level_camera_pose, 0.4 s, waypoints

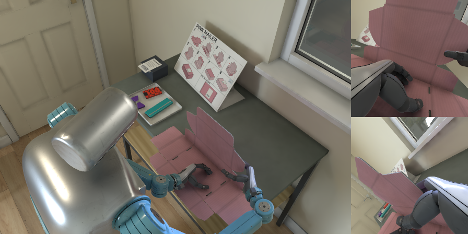R 210 1051 693, -82 9 56, 57 3 82, 50, tips 15 14 124, 21 79 126, 4 80 125. L 132 1154 694, 86 50 -12, -23 15 -96, 51, tips 16 -14 124, 21 -79 125, 4 -80 125. Base. Camera 1173, 0 74 67, 100 0 0
R552763423418509556557503582050t500500500i500500500m500500500 L533789423586550488477515404051t500500500i500500500m500500500 B500500500

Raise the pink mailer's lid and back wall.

R548766419414525545542485589049i499500499m501497500 L532792423584553486476513404050t485502499m498506500
